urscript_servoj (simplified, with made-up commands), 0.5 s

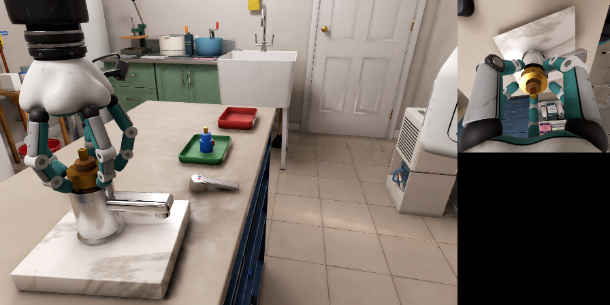R joints -36 41 94 0 46 -106, 527 340 140, 0 0 -100, -78 62 0, 61, tips 0 -39 147, 37 -12 147, 23 31 147, -22 31 147, -37 -12 147. Torso joints 758. Base. Camera 150 504 333, 56 -71 -43, -79 -61 -1
servoj([-0.6285, 0.7090, 1.6349, -0.0030, 0.7986, -1.8424])
rq_move(157)
set_thumb([0.000, -0.039, 0.147])
set_index([0.037, -0.012, 0.147])
set_middle([0.023, 0.031, 0.147])
set_ring([-0.022, 0.031, 0.147])
set_little([-0.037, -0.012, 0.147])
set_torso([0.758])
set_base([0.000, 0.000, 0.0000])

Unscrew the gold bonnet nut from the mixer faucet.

servoj([-0.6273, 0.7079, 1.6374, -0.0003, 0.7939, -0.8154])
set_little([-0.037, -0.012, 0.146])
set_base([0.000, 0.000, 0.0001])
